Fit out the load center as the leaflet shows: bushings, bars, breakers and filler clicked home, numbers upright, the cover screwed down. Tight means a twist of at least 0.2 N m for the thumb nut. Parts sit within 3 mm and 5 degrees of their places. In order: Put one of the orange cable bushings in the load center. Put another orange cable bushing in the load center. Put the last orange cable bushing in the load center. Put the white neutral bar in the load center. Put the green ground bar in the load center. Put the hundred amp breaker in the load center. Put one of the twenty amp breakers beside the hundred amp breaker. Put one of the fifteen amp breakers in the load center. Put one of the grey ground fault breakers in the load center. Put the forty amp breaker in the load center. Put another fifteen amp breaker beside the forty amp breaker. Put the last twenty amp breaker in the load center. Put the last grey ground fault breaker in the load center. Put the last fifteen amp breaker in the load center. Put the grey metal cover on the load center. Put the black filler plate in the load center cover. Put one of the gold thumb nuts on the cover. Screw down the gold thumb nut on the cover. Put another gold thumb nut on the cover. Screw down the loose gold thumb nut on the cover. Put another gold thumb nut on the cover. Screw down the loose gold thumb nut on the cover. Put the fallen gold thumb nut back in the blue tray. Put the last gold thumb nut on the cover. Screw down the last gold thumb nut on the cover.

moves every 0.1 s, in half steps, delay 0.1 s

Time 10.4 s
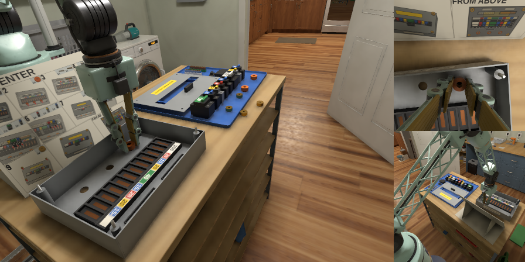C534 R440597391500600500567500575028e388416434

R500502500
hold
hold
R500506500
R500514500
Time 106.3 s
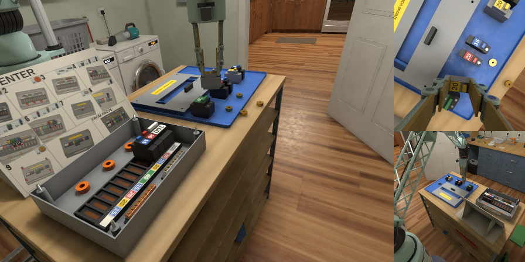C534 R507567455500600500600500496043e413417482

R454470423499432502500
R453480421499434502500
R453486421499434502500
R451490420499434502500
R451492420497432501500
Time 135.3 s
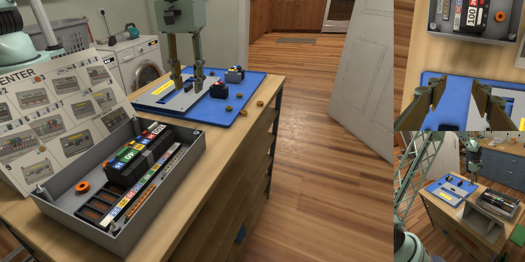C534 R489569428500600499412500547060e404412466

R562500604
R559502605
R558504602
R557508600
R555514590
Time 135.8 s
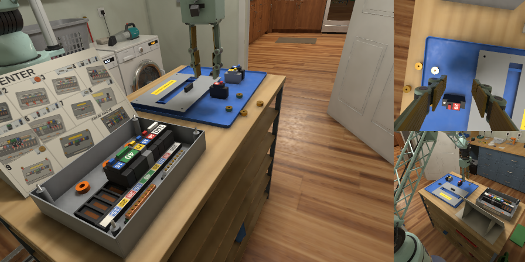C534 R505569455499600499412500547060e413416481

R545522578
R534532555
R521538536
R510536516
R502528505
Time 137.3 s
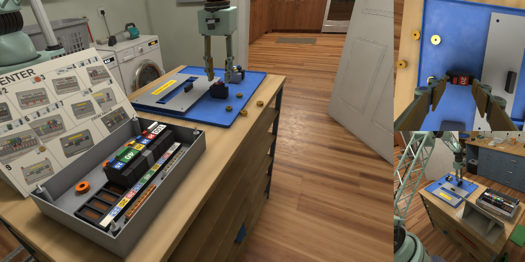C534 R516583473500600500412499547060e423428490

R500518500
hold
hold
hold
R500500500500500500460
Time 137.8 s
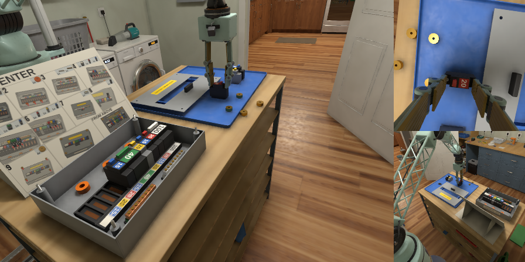C534 R516587473500600500412500547060e424430490

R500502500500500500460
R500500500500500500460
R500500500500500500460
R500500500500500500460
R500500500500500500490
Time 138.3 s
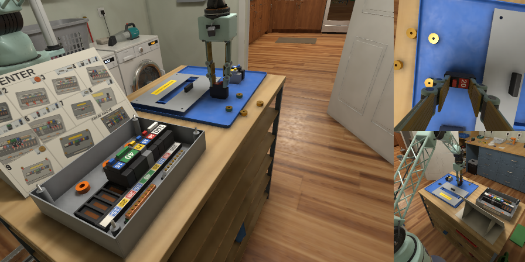C534 R516587473500600500412500547043e424430490

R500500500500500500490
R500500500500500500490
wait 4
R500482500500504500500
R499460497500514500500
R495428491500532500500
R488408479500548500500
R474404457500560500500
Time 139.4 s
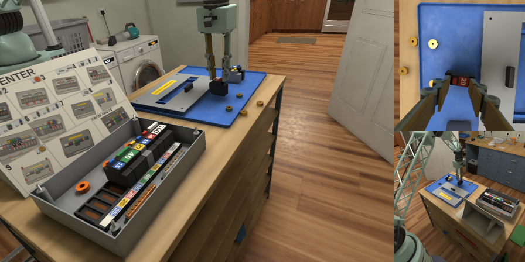C534 R516577472501600500420501560045e422426490

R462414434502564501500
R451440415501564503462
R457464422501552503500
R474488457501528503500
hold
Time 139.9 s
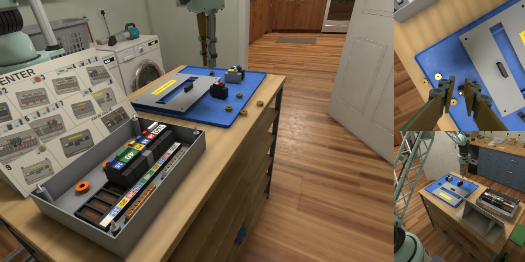C534 R506560455502600500460500592016e410412483

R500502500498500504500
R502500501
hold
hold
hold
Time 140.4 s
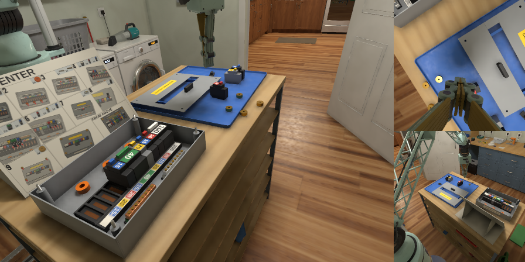C534 R506561455501600500461500592000e410412482

R504506506500496500540
R508514512500490500540
R513524524500480500540
R518532533500472500540
R524542542500466500538
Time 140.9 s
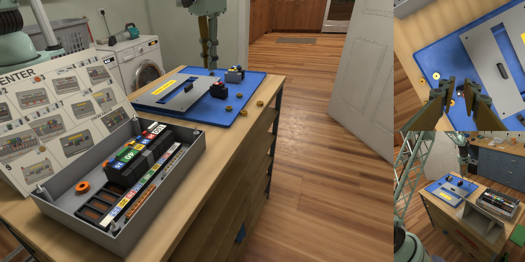C534 R508564458500600500452500588029e411414483

R527546546500464500500
R526544543498466499500
R522540539499468497500
R520532533501472498500
R515526525501478498500
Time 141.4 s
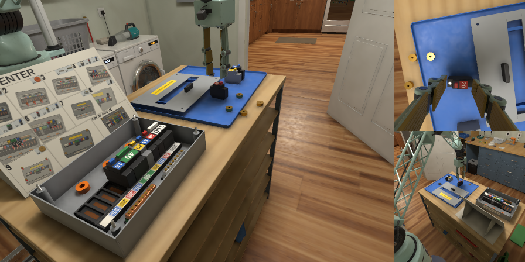C534 R514575469500600500428500569060e419422488

R512518517501486498500
R507510514501492498500
R503504508501496498500
hold
hold
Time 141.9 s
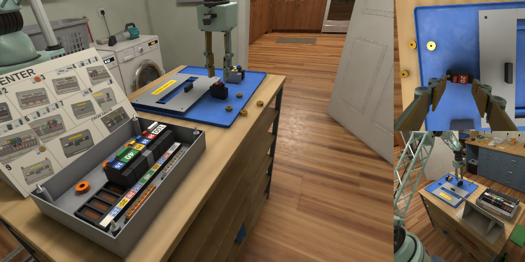C534 R516578472500600500421500562060e421425491

R501500498500500500500
hold
R502502501
R501512503
R502524501500502500500
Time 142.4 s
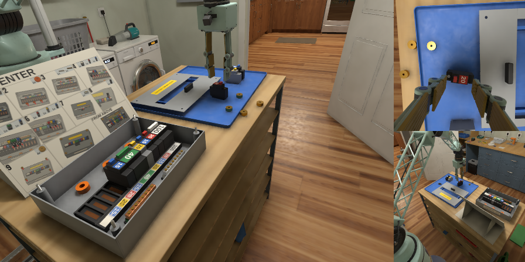C534 R516578472500600500421500562060e422425490

R500534500
R500536500
R500528500
R500520500
hold
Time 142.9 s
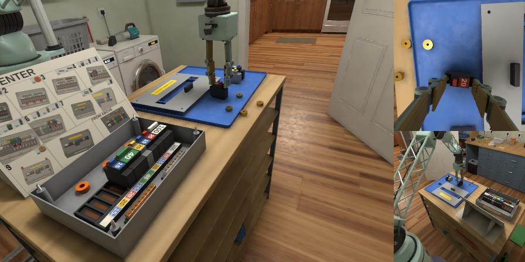C534 R516586472500600500422500563060e424430490

hold
hold
R500500500500500500460
R500500500500500500460
R500500500500500500460
hold
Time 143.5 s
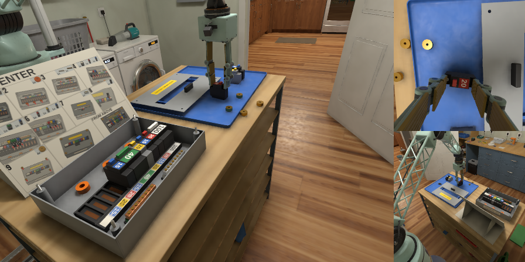C534 R516587472500600500422500563055e424430490

R500500500500500500460
R500500500500500500490
R500500500500500500490
R500500500500500500490
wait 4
R500484500500504500500
R499462497500512500500
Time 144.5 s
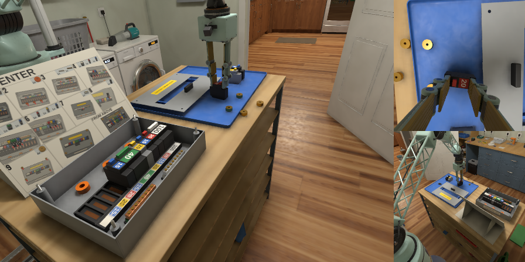C534 R516587472500600500422500563043e424430490

R495428491500530500500
R490406480500546500500
R476402458501556503500
R463412437501558503500
R451438415501560503500
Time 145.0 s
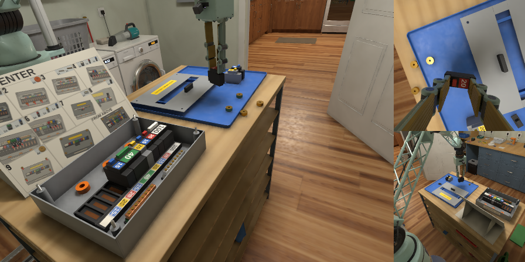C534 R513567467501600499448501586043e417419489

R443458405501562503500
R442478398501562503500
R441490395499560502500
R441494395499560502500
R440496397499560502500
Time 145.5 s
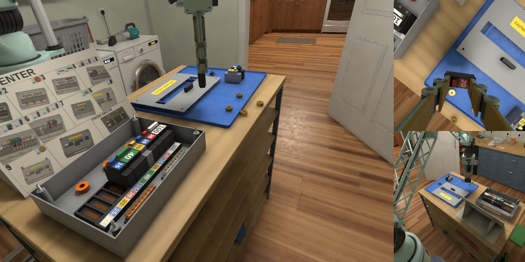C534 R498559442501600501501499600043e406410476

R438496396499560502500
R439496394498560504500
R438494396496560503500
R440496397496560503500
R440496397497560501500
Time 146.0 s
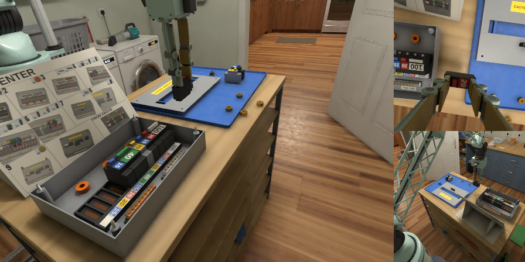C534 R483558415500600501553499585043e397407461

R441494395499560502500
R440496397499560502500
R440496397499560502500
R440496397497560501500
R439496394497560501500
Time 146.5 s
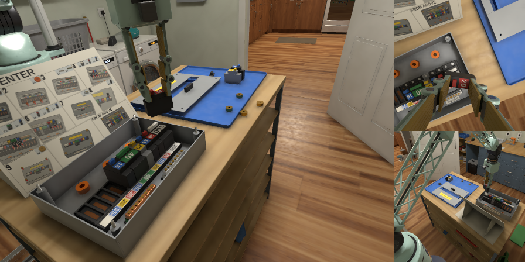C534 R467557389501600501589499545043e388407446

R440496397497560501500
R440496397497560501500
R440498397496560503500
R440502397497560501500
R442514398497560501500
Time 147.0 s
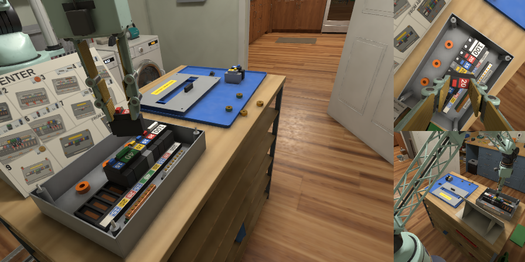C534 R451556362500600501600500492043e379409432

R445526406497558501500
R462550434497544501500
R480568467497528501500
R494572489
R500560500
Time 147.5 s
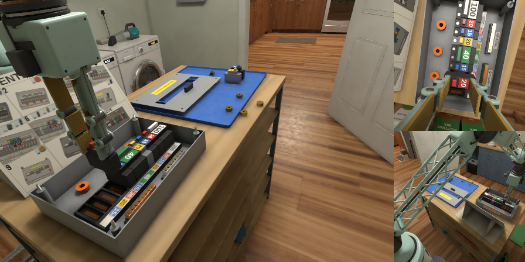C534 R441568345500600502589500454043e375418418

R501542503
R501528503498500499500
R501514503
hold
hold
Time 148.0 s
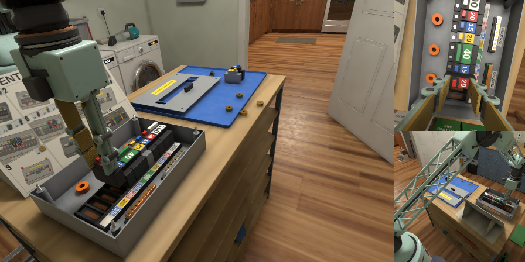C534 R441576345500600500589500454043e377422416

hold
R500506500
R500514500
R500520500
R500522500
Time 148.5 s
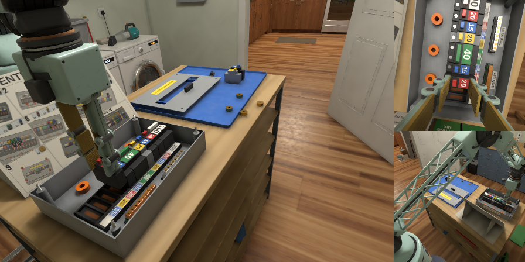C534 R441578345500600500589500454043e378423416

R500520500
R500522500
R500522500
R500522500
R500520500
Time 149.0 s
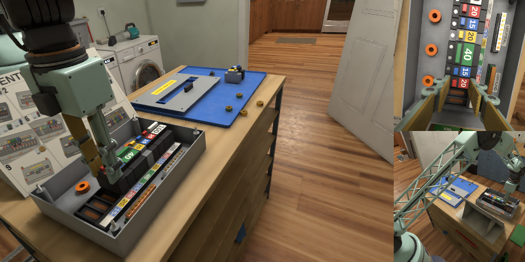C534 R441583345500600500589500454043e379426415

R500522500
hold
hold
R500510500
R500502500500500500511
R500500500
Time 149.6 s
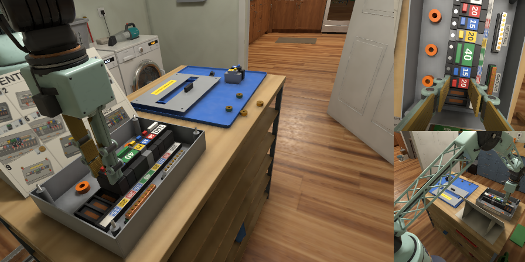C534 R441584346500600500589500454043e379426414

hold
hold
R500498500
hold
hold
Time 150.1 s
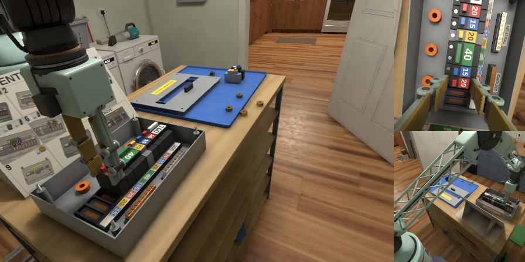C534 R441583345500600500589500454054e379426415

hold
R500484500
R501464503
R511440518
R523430540500500500506
R540444570
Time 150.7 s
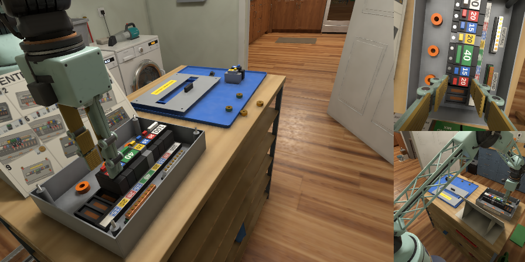C534 R442577347500600500589500454054e378422417

R552468593
R559490605
R561494606
R559496605
R559500605
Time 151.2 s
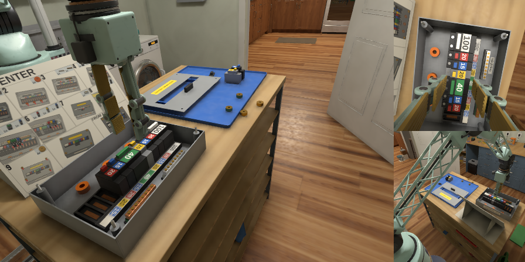C534 R455568369500600499589500454060e384413432

R557502604
R557498604
R557500604
R559500605
R560500603
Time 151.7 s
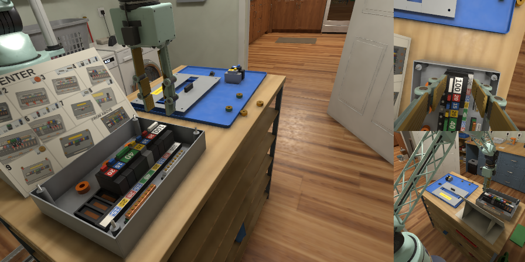C534 R470568396500600499589500454060e393411447

R560500603
R557500604
R559500605
R559500605
R559500605
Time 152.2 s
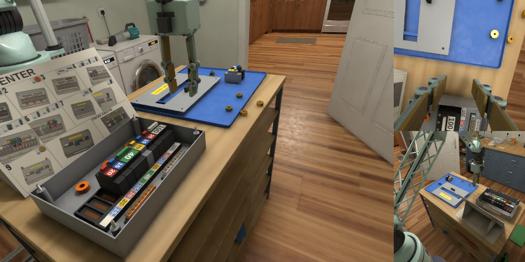C534 R485568422499600499589500454060e402411463

R557500604
R560500603503502499500
R560500603
R558502602
R557500604
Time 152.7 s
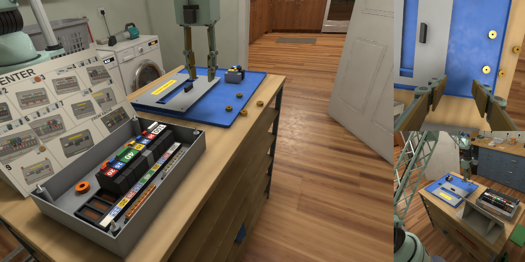C534 R501568449499600499588501453060e410414478

R559500605
R559500605
R560500603
R558502602
R559502605
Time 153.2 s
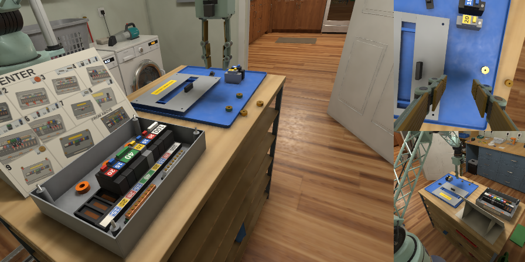C534 R516568475499600499588501453060e419421493

R557504604
R557508600
R551514590
R545524578
R533532557
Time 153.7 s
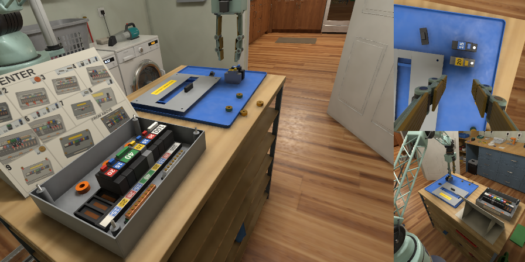C534 R531569501498600499588501453060e427431508

R522538534
R508536515
R503526504502500496500
R498512499
hold
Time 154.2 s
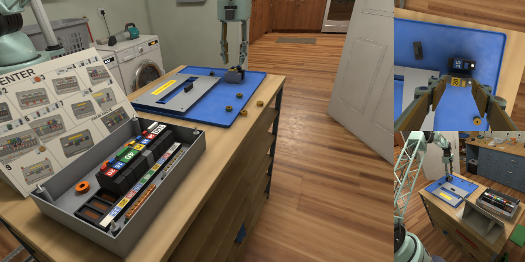C534 R536578510499600500589501453060e432439513

hold
hold
R503512499
R503524499
R501536498
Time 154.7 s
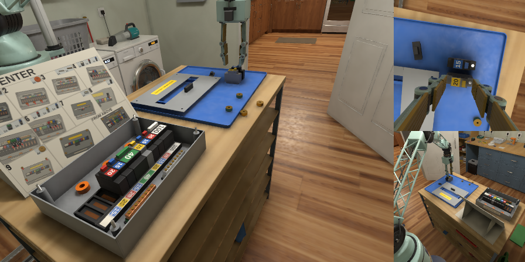C534 R535579510500600500588500453060e432438512

R500536500
R500528500
R500518500
R500506500
R500502500
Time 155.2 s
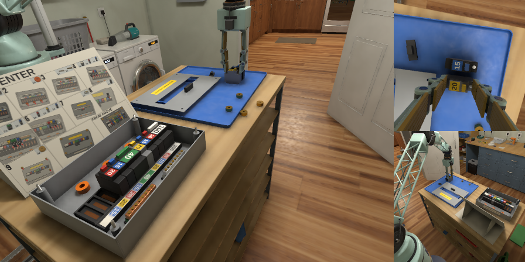C534 R536586509500600500588500453060e434443512

hold
R500500500501500498460
R500500500500500500460
R500500500500500500460
R499500502500500500460
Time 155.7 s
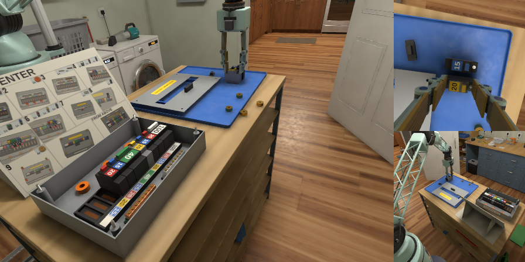C534 R536587509500600500588500453059e434442512

R500500500500500500460
R500500500500500500490
R500500500500500500490
R500500500500500500490
hold
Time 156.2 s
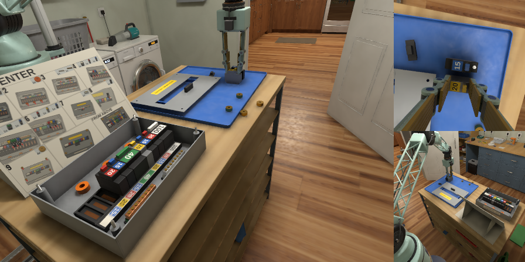C534 R536587509500600500588500453043e434442512

hold
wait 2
R500482500
R497464496500498500500
R489440482500486500500
R477432460500470500500
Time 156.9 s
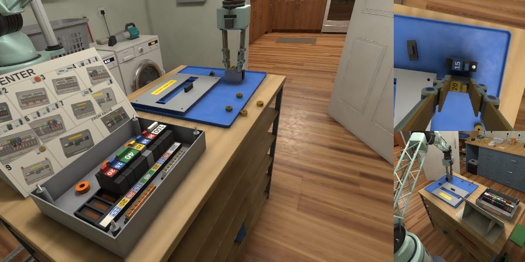C534 R535583509500600500589500454043e433440512

R461442431502458501500
R451458411501452503500
R445476400501450503500
R443484399498450504500
R443486399499448502500
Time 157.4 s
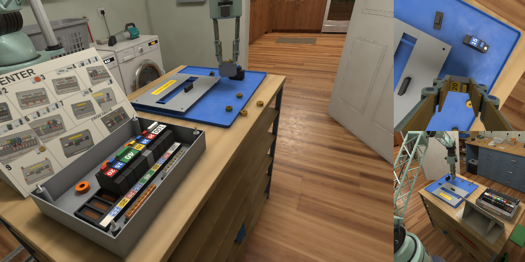C534 R526571492501600501599499488043e424426502

R443490399498448504500
R442490398498450504500
R442490398496450503500
R442488398497448501500
R443488399499448502500
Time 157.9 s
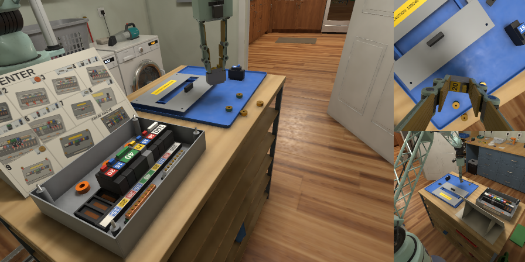C534 R511568466501600501594499534043e415417487

R443488399499450502500
R442490398498450504500
R443490400496448503500
R443488399497448501500
R443488399497448501500
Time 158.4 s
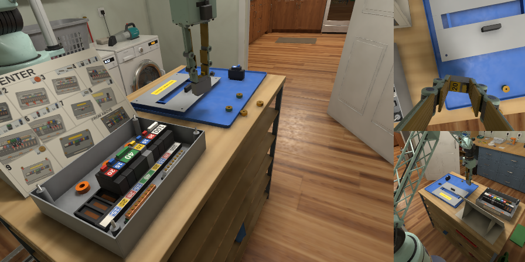C534 R496566440501600501569499573043e406412472

R443490399499450502500
R443490399498450504500
R442490398497450501500
R442488398497448501500
R443490399497448501500
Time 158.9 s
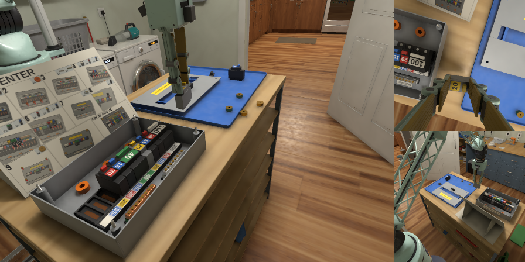C534 R481563414500600501529499596043e397409458

R444490401497450501500
R443490400497450501500
R442488398497448501500
R444490397497448501500
R443490399497450501500
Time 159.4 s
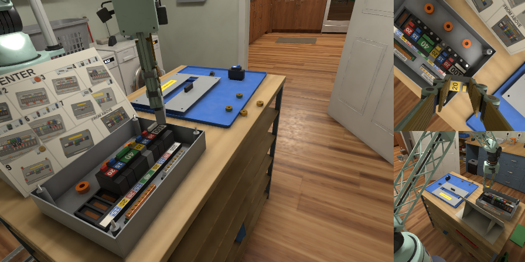C534 R466561388500600501483499598043e388408444

R443490400497450501500
R443490399497448501500
R443490399497448501500
R442494398498450499500
R443498399498450499500
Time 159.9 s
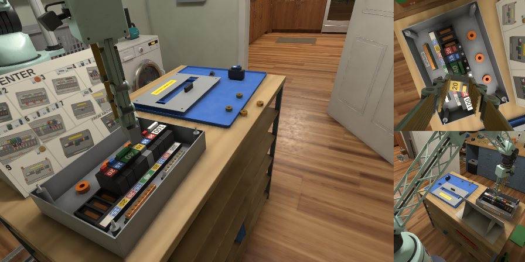C534 R451558363500600501440499580043e379411430

R445508400497450501500
R449522410497452501500
R465548437496464500500
R483568470496480498500
R496570494496492500500
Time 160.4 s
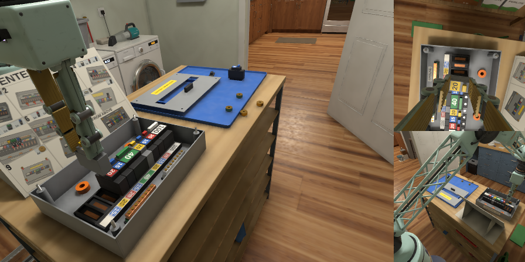C534 R438562339500600502413499549043e372418416

R500558500
R501538503
R501528503
R499512502500500500500
hold
